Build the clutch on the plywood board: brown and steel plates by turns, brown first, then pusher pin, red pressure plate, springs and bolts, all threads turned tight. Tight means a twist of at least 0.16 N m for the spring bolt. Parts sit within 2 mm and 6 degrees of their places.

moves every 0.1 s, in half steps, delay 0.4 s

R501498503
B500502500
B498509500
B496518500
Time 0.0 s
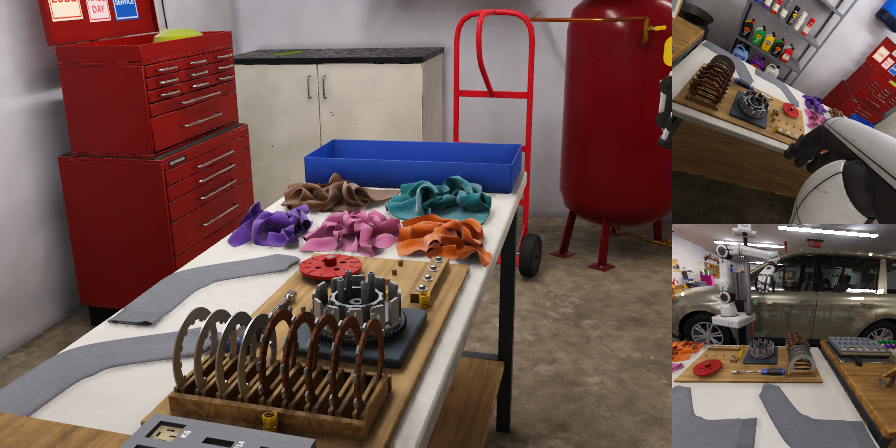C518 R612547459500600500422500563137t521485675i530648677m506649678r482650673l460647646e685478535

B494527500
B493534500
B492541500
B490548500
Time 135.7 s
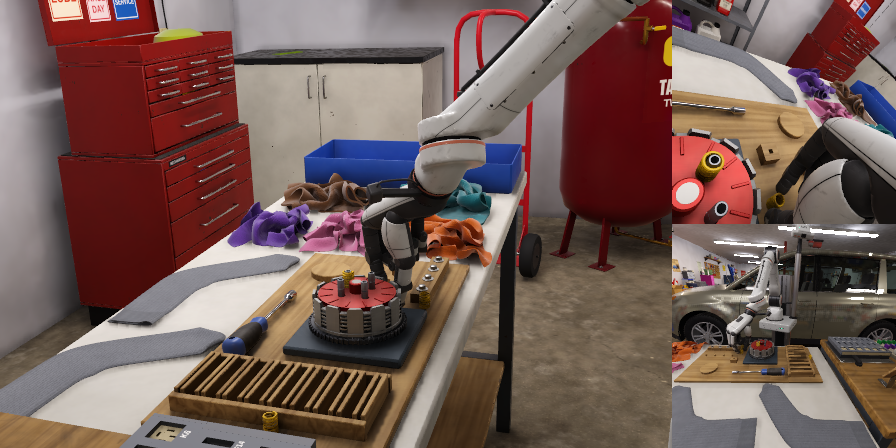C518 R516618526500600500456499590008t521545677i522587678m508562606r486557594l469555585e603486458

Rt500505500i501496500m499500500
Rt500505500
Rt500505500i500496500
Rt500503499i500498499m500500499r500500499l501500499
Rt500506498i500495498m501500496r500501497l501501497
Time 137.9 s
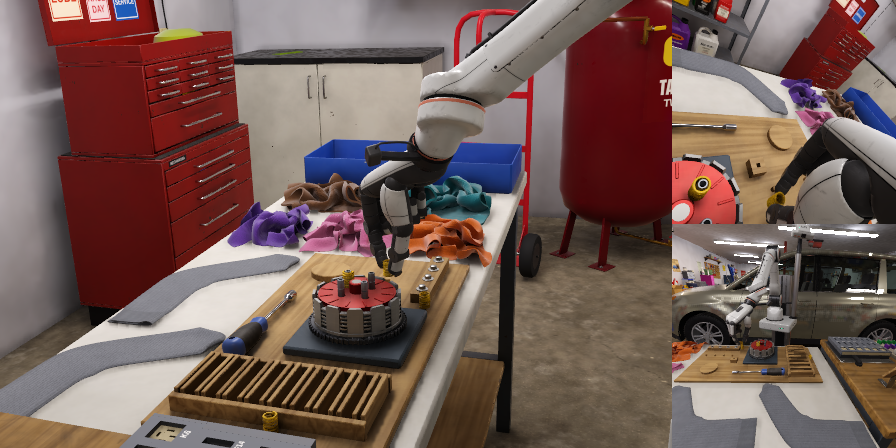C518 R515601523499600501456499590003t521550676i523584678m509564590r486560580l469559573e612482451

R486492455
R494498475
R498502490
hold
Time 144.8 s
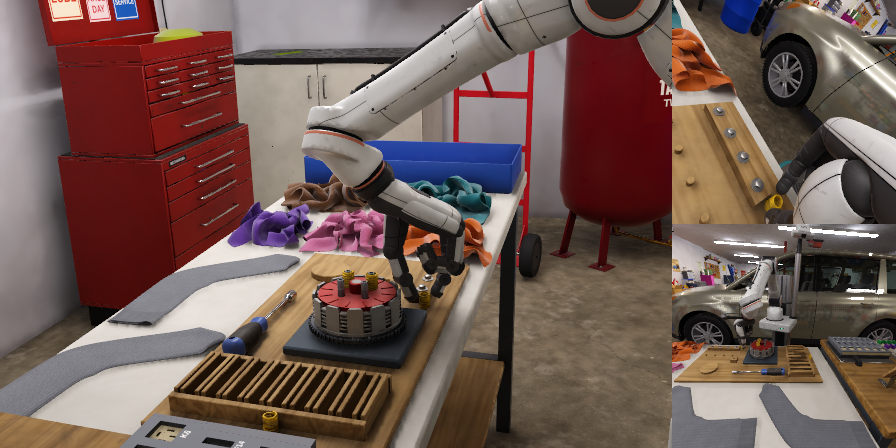C518 R529617524501600501598499520009t521545677i522587678m509562606r486557594l469555585e579505469

hold
Rt500504500i500498500
Rt500506500i500496500
Rt500506500
Rt500501500i500499500
Rt500504499i500497499m500500499r500500499l501500499
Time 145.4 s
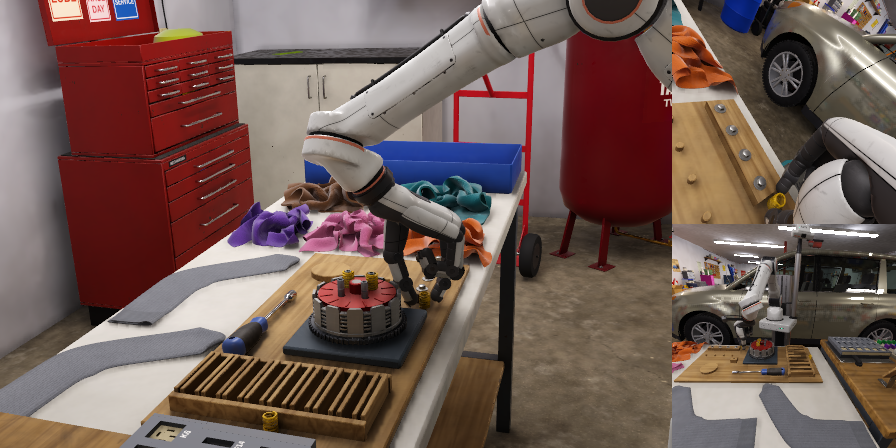C518 R529618524501600501598499520008t521546677i522587678m509562606r486557594l469555585e578506469

Rt501507498i501493498m500500496r500501497l501501497
Rt501510497i501491497m500499495r500500496l501501496
Rm500500495r500500496l501501496
Rt501511497i501491497m500500495r500500496l501501496
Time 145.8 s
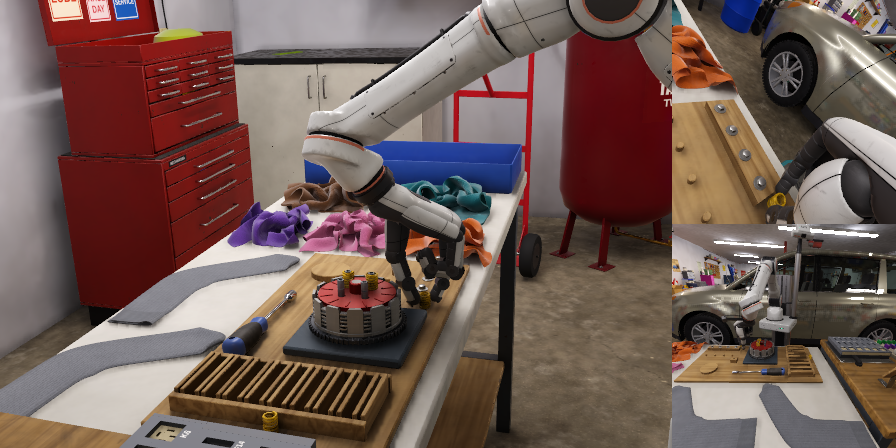C518 R529618524501600501598499520004t521549677i522585678m509562606r486557594l470555584e578506469

R503492499m500500496r500500496
R503484499m500500496r500501496l500501497
R503466499m500500496r499501496l500500497
R502452501t503510497m500500496r499501496l500501497
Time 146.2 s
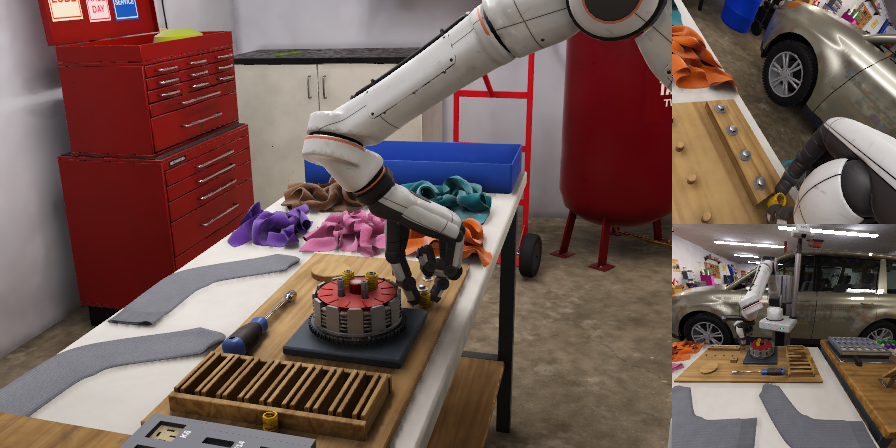C518 R529618524501600501598499520002t521550677i522584678m509562599r486557588l470557579e578506469

R500438500m500500496r499501496l500501497
R500434496m500500496l500501497
R490434484498498499500
R475442468498492499500m500501497r500502499
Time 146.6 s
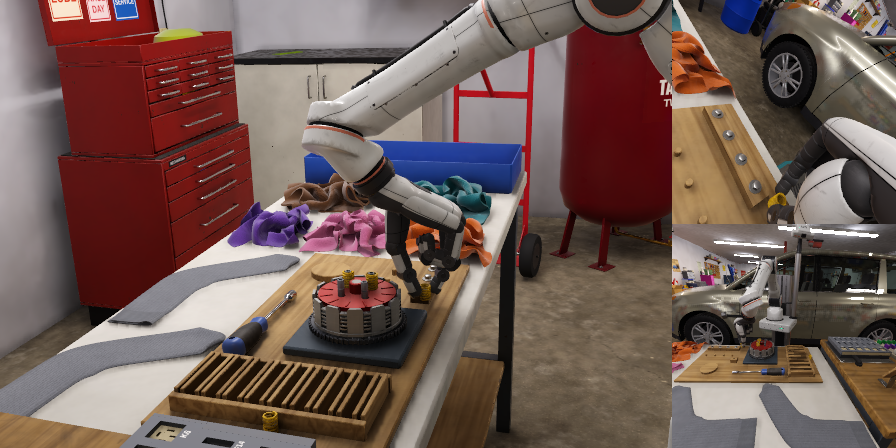C518 R529611524501600501598499520002t520550677i522584678m509562594r486558583l470558575e580503468

R456456445500486500500
R441464425500482500500
R433470414500478500500m500501500r500502499
R435476415500478500500
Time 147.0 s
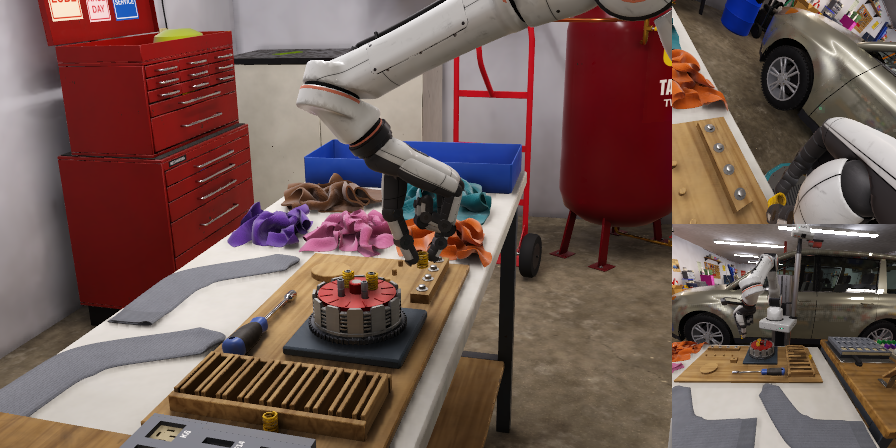C518 R528599522501600500598499521002t521550676i522584678m509562591r486558581l469559573e583500466

R442486423500480500500
R455498441500486500500
R475506465499492502500
R490510484499496502500
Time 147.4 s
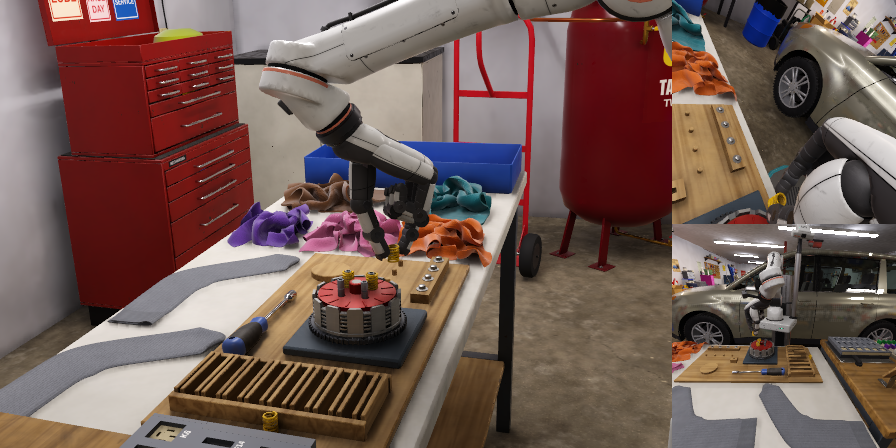C518 R514591506501600500593499535002t521550676i522584678m510564589r486561580l469559572e580500459

R499504497499498502500
R500500500
hold
hold
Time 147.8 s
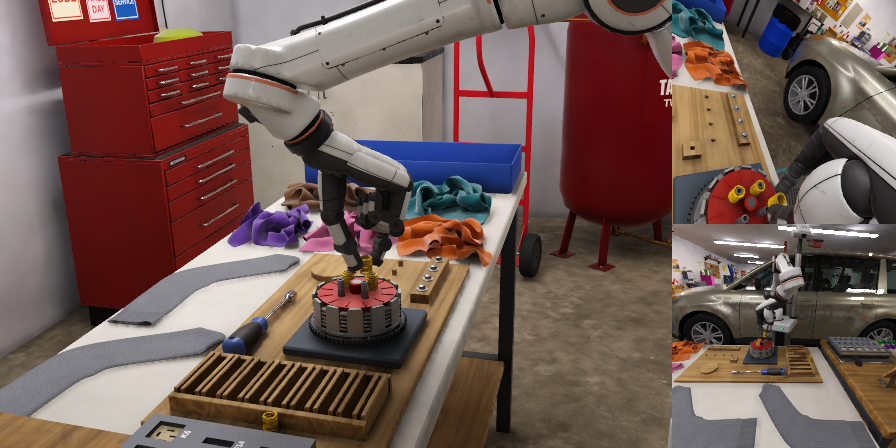C518 R505591495502600501590498544003t521550676i522584678m510564589r486561580l469559572e575503453

R502500501
R502502501
R502506501
R502510501
R502514501
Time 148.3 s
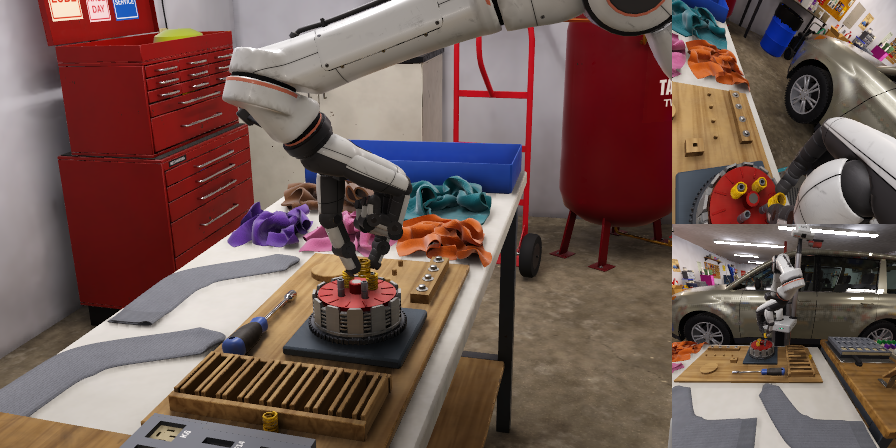C518 R505592495501600501590499544003t521550676i522584678m510564589r486561580l469559572e575503453

R503516499
R503520499
R504520500
R504516502
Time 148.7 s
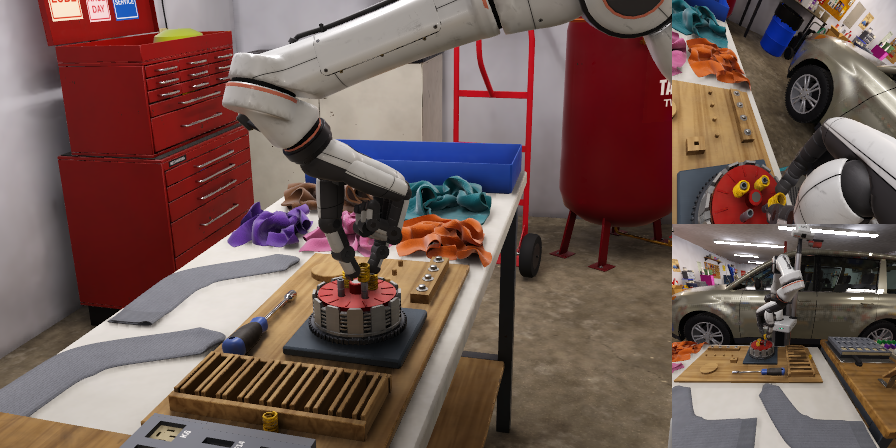C518 R504594495501600501590499544003t521550676i522584678m510564589r486561580l469559572e574504453

R502510501500500500500
hold
hold
hold
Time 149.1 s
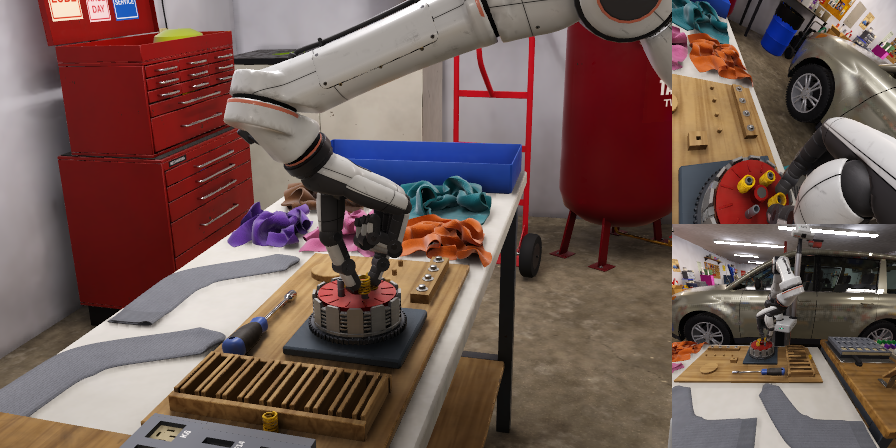C518 R505599495501600501590498544003t521551676i522584678m510564589r486561580l469559572e573505453

R504498500t502505499i501495499
Rt500499500i500499500
Ri500501500
Rt500499500i500501500
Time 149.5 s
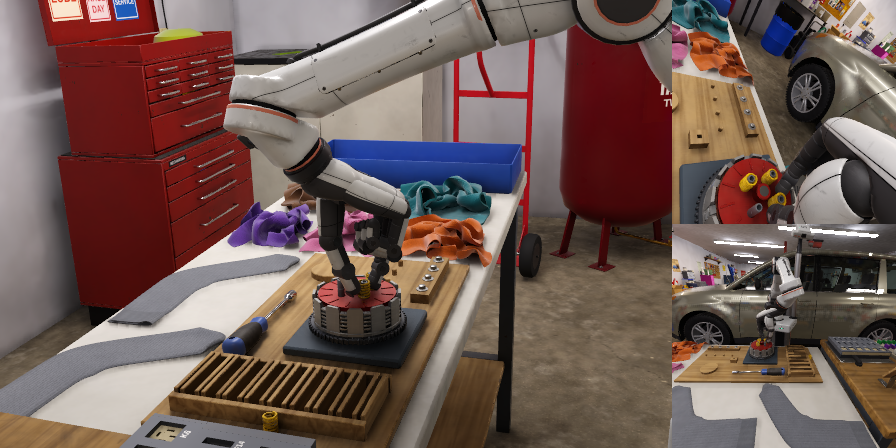C518 R504600495501600501590498544003t521551676i522584678m510564589r486561580l469559572e573505453

Rt500499500i500502500
Rt500498500
Ri499502500
Rt500497500i499501500m500500503r500499502l501498503
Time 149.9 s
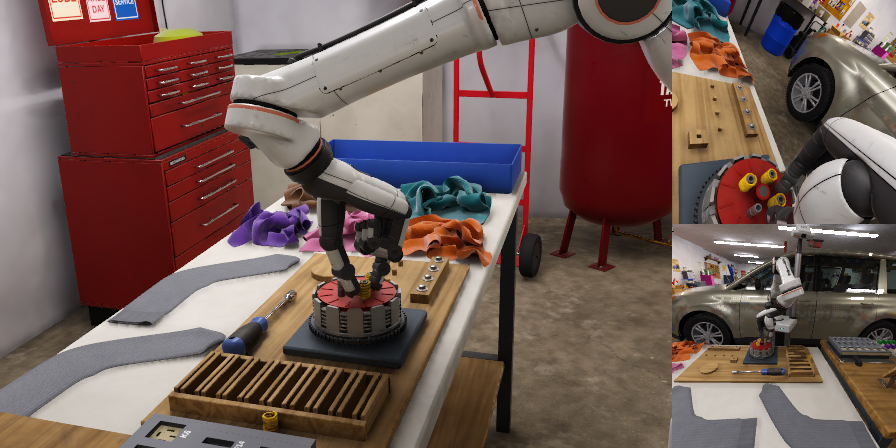C518 R505600495501600501590498544005t521548677i522586678m510564589r486561580l469559572e573505453

Rm500498509r500500505l501497508
Rm500499506r500498505l500499506
R502492501t501500500m499499509r500497509l500499503
R502480501t501500500m499499508l500500502
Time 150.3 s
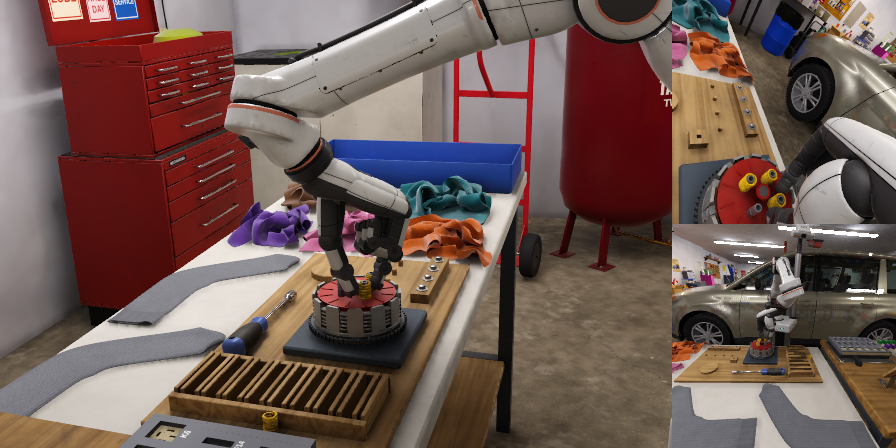C518 R505600495501600501590498544008t521547677i522588678m510564589r486561580l469559572e573505453

R503470499r499501505l501500502
R503468499m500500503r500500503l501500502
R502476501m500501502l500500502
Rl500500502
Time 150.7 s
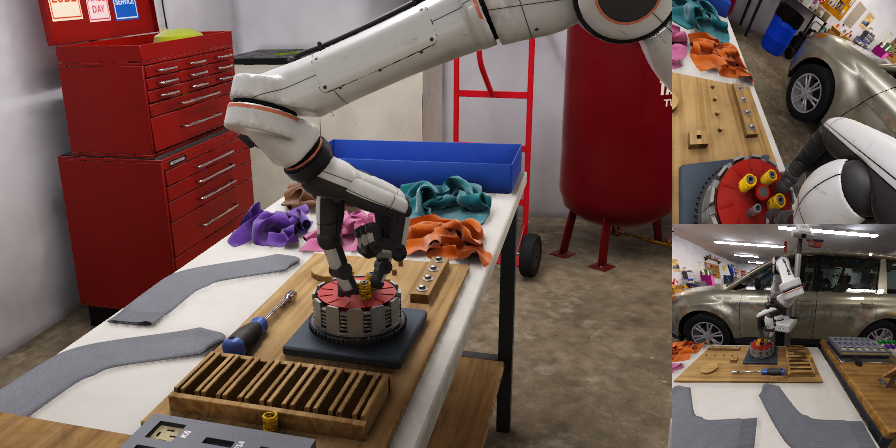C518 R505599495501600501590498544009t521545677i522588678m509562599r486558589l469556579e573505453

R504496502r500499501l500500503
hold
Ri501500500m499500500
R500498496500496500500t500502500i501498500l501499500
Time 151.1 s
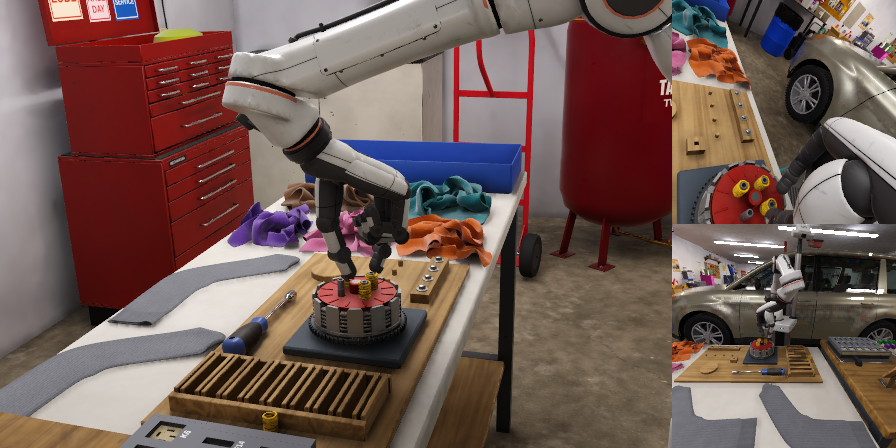C518 R504593495501600501590498544009t521545677i522588678m509562605r486558593l469556582e574504453

R496498489500488500500t500507498i501493498m499500498r500501498l501500499
R491498478500474500500t500502499i500498499m500499500r499500500l501500500
R486498464500456500500t500499500i500501500m500500501r500500501
R481498453500442500500t500497501r500500501
R475498446500434500500
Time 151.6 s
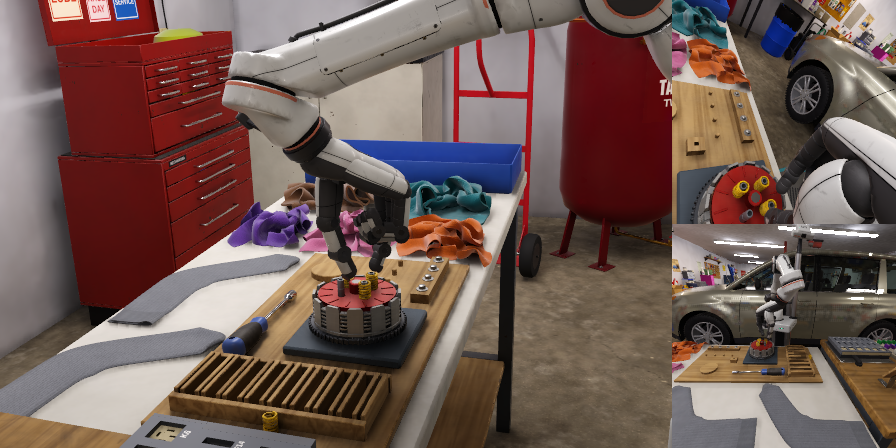C518 R504593495501600501589498545008t521545677i523588678m508562605r486557594l469556584e574504453

R473498442499430502500
R473498442499430502500
R474498443501430503500
R473498442501430503500
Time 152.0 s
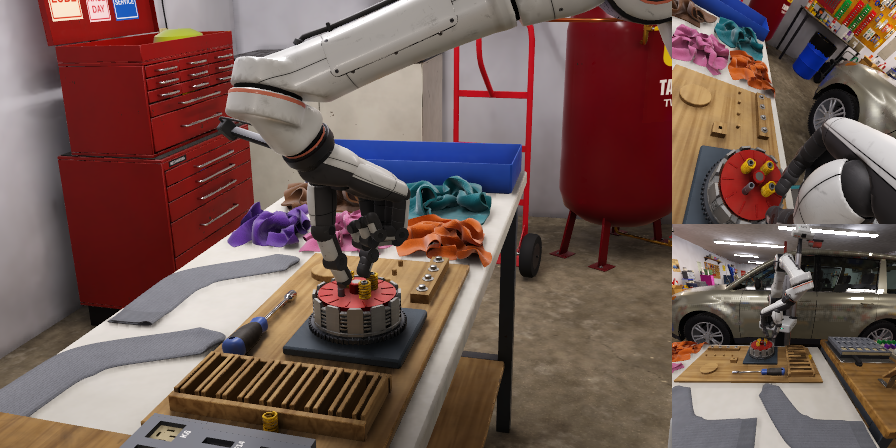C518 R501593488502600501571498570006t521547676i523586677m508562605r486557594l470556584e578499447

R474498443499430502500
R472498444498430504500
R473498445498430504500
R474498443498430504500
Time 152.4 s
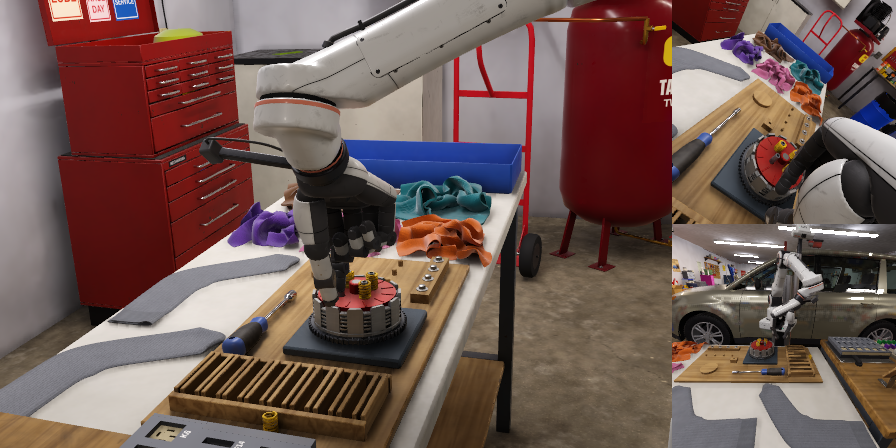C518 R494594475502600502525498597006t521547676i523586678m508562606r486557594l470556584e586493440

R473496442498430504500
R472496444499430502500
R472502444497430501500
R473512445496430503500
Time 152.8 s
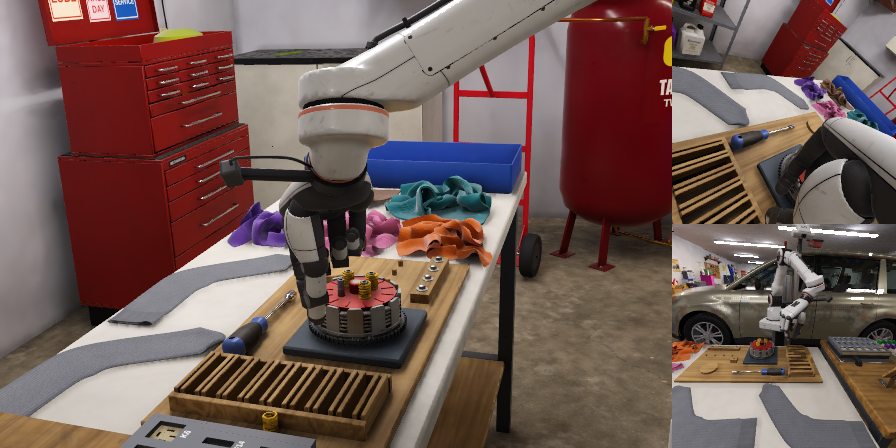C518 R486594461501600502466498594006t521547676i523586678m508562606r486557594l470556584e597487436

R475526450496436503500
R479544461496450503500
R486556473496464503500
R495560488496480503500
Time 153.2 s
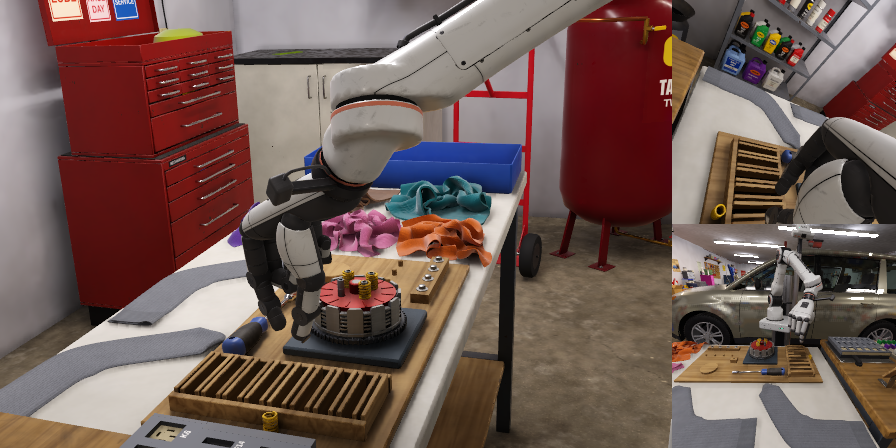C518 R479595448501600502423499564006t521547676i523586678m508562606r486557594l470556584e601485437

R499550497
R502534501
R504516502498500504500
R504504502
